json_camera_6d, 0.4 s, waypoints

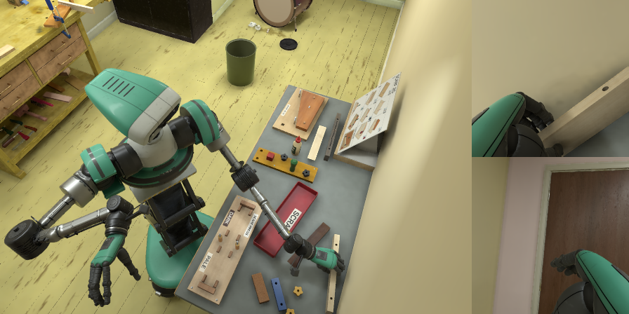R -296 340 858, 34 94 2, -40 16 -90, 96, tips 15 -12 123, 21 106 124, 4 106 125, -13 107 122, -28 104 102. L 390 463 1325, 44 64 64, -85 5 53, 20, tips 15 -30 124, 20 -65 125, 4 -65 125, -13 -66 121, -28 -63 109. Base. Camera 1375, 0 -59 -81
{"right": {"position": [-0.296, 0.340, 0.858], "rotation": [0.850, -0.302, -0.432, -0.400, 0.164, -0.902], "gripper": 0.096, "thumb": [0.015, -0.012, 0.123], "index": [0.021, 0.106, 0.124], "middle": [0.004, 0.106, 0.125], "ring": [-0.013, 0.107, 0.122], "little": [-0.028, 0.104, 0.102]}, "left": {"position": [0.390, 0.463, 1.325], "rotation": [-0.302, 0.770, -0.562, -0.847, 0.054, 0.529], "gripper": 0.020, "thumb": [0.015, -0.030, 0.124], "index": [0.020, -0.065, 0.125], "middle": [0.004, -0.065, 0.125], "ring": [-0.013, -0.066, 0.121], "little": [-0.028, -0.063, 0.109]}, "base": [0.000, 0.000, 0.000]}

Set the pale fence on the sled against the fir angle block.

{"right": {"position": [-0.296, 0.340, 0.858], "rotation": [0.850, -0.302, -0.432, -0.400, 0.164, -0.902], "gripper": 0.096, "thumb": [0.015, -0.012, 0.123], "index": [0.021, 0.106, 0.124], "middle": [0.004, 0.106, 0.125], "ring": [-0.013, 0.107, 0.122], "little": [-0.028, 0.104, 0.102]}, "left": {"position": [0.390, 0.457, 1.317], "rotation": [-0.301, 0.767, -0.567, -0.848, 0.056, 0.527], "gripper": 0.005, "thumb": [0.016, -0.046, 0.119], "index": [0.020, -0.055, 0.122], "middle": [0.004, -0.060, 0.123], "ring": [-0.013, -0.063, 0.121], "little": [-0.028, -0.061, 0.109]}, "base": [0.000, 0.000, 0.000]}
